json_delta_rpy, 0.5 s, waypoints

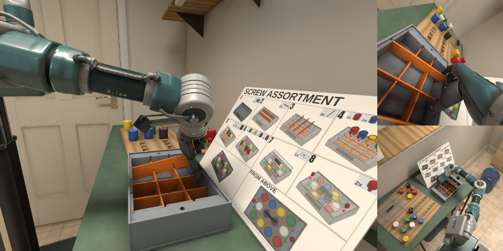R 486 -483 940, 24 0 -97, 20 98 5, 67, tips 15 -12 123, 16 97 126, 6 43 74, -10 40 66, -22 39 60. Base. Camera 284 -881 1162, 42 88 -25, 91 -42 3

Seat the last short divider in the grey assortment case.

{"arm": {"position": {"x": 0.1, "y": -0.4, "z": -22.4}, "rotation": {"roll": -1.8, "pitch": 1.8, "yaw": -0.3}, "grip": 0.69, "thumb": {"thumb_x": 0.0, "thumb_y": -0.2, "thumb_z": 0.6}, "index": {"index_x": -2.2, "index_y": -1.1, "index_z": 0.0}, "middle": {"middle_x": 0.5, "middle_y": -0.1, "middle_z": 1.9}, "ring": {"ring_x": -0.1, "ring_y": 0.5, "ring_z": -0.5}, "little": {"little_x": 0.6, "little_y": -0.6, "little_z": -0.8}}}
